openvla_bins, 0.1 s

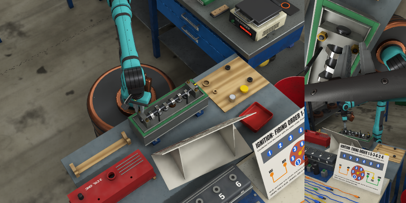R -57 37 1689, 7 58 81, -94 -23 25, 16. Camera 1553, -7 -58 -81

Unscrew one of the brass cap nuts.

128 128 128 130 148 156 53
